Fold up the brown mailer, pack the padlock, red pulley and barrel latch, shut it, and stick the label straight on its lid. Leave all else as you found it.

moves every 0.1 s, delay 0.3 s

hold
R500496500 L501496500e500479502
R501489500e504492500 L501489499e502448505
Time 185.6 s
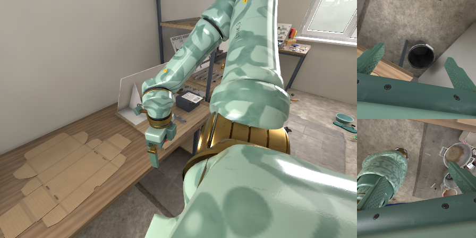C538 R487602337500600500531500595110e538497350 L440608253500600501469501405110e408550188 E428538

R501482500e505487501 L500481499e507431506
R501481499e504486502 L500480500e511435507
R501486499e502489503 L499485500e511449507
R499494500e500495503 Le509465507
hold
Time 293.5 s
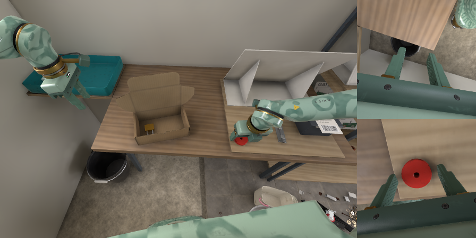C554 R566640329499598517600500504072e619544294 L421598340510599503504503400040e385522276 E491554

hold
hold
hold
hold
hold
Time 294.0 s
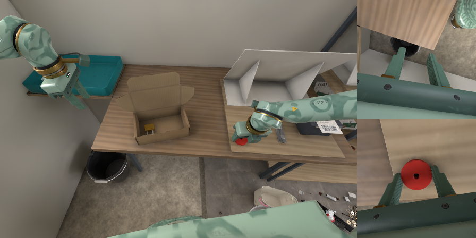C554 R566641329499598517600500504052e619544294 L421598340510599503504503400040e385522276 E491554

R500497499
R500485499
R500472500
R500466500
R500467500
R500479500
hold
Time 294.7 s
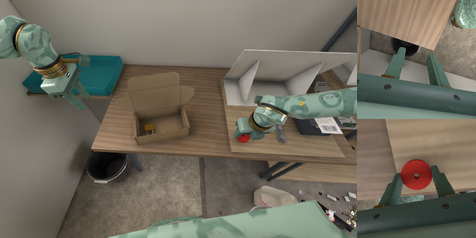C554 R566633329499598518600500504052e621541292 L421598340510599503504503400040e385522276 E491554

hold
hold
R475487506500498500500
R450475513500496500500
R437479517500494499500
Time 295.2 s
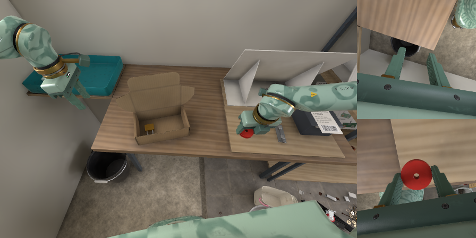C554 R566626329499598517600500504052e623537290 L421598340510599503504503400040e385522276 E491554

R436490517500494500500
R435497517500494500500e445498537
R434500517500494500500
R433501517501494501500
R433501517501495501500
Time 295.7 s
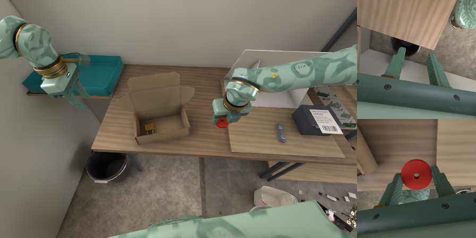C554 R538618336499599517599499512052e606535306 L421598340510599503504503400040e386522276 E491554

R437501516501496501500
R444503515
R457514511
R473527508
R488540504
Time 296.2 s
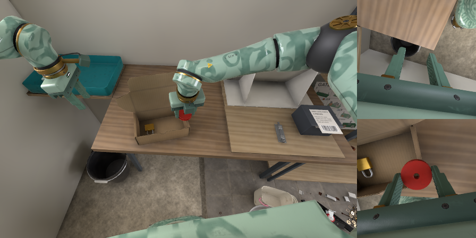C554 R503619344497599516598499521052e573537319 L421598340510599503504503400040e386522276 E491554

R497546502
R501542500501499500500
R502531500501499500510
R503517500
hold
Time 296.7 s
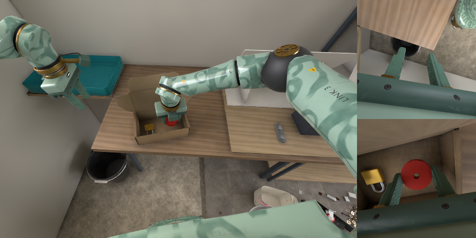C554 R493637347497599516598500521052e557549319 L421598340510599503504503400040e385522276 E491554

hold
hold
hold
hold
hold
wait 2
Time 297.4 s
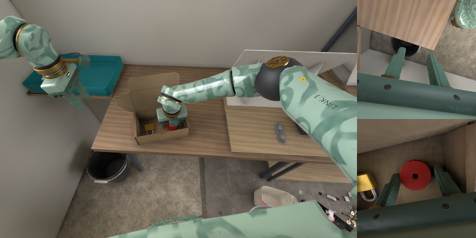C554 R493643347497599517598500521062e556554318 L421598340510599503504503400040e385522276 E491554

R501483500
R501467500
R500460500
R500461499
R500461500
R505464500499501500496
R528478496499503500500
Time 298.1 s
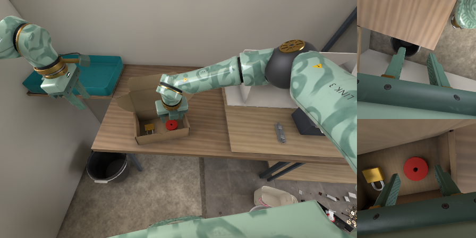C554 R493630347496598517598500521062e558547319 L421598340510599503504503400040e385522276 E491554

R555492491500506500495e553492496
R569500489500506500500
R571501488499506500496
R569501488499507500500
R569501488500507499496
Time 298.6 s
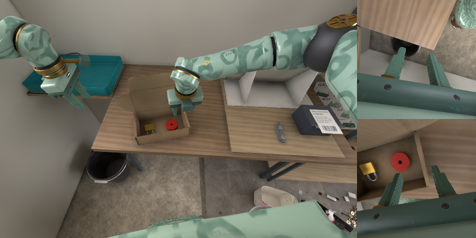C554 R509618345497598517599500516053e572536319 L421598340510599503504503400040e386522276 E491554

R571501488500507499500
R571501489499507500496
R571501489499507500500
R570501489500507499496
R570501488500507499500
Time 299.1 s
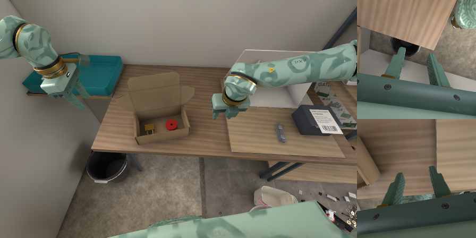C554 R546618339499598518600500504041e604534307 L421598340510599503504503400040e385522276 E491554

R569501488500506499495
R570501489500507499500
R569502490500507499497
R563507490499506499500
R552513492500505499500
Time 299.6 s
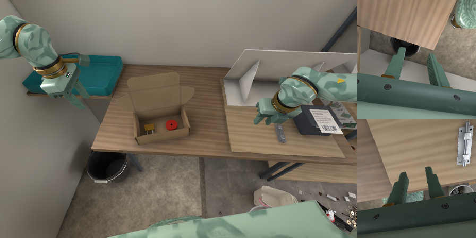C554 R583618334501598518600501492032e629535281 L421598340510599503504503400040e385522276 E491554

R532526495500503499500
R515535497
R504525499
R501508499
hold
